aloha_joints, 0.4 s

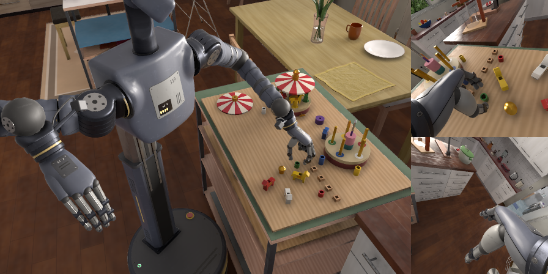R joints 67 124 -36 132 112 -71 20, 304 -408 1329, 0 0 -100, 100 0 0, 96, tips 15 -12 123, 21 106 124, 4 106 125, -13 107 122, -28 104 102. L joints -20 56 -7 115 28 -45 57, 429 358 915, 8 -25 -97, -95 -31 0, 41, tips 15 -19 124, 23 -74 125, 7 -75 125, -10 -40 66, -22 -39 60. Torso joints 846. Base. Camera 796 -569 1903, -51 54 -67, 76 65 -5
[-0.342, 0.978, -0.115, 1.999, 0.486, -0.790, 0.999, 0.43, 0.015, -0.019, 0.124, 0.023, -0.074, 0.125, 0.007, -0.075, 0.125, -0.010, -0.040, 0.066, -0.022, -0.039, 0.060, 1.177, 2.159, -0.620, 2.308, 1.952, -1.240, 0.346, 1.00, 0.015, -0.012, 0.123, 0.021, 0.106, 0.124, 0.004, 0.106, 0.125, -0.013, 0.107, 0.122, -0.028, 0.104, 0.102, 0.846, 0.000, 0.000, 0.000]

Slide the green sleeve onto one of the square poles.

[-0.331, 0.961, -0.130, 1.981, 0.472, -0.782, 0.992, 0.32, 0.015, -0.023, 0.124, 0.023, -0.069, 0.125, 0.007, -0.069, 0.125, -0.010, -0.040, 0.066, -0.021, -0.039, 0.060, 1.177, 2.159, -0.620, 2.307, 1.952, -1.240, 0.345, 1.00, 0.015, -0.012, 0.123, 0.021, 0.106, 0.124, 0.004, 0.106, 0.125, -0.013, 0.107, 0.122, -0.028, 0.104, 0.102, 0.846, 0.000, 0.000, 0.000]
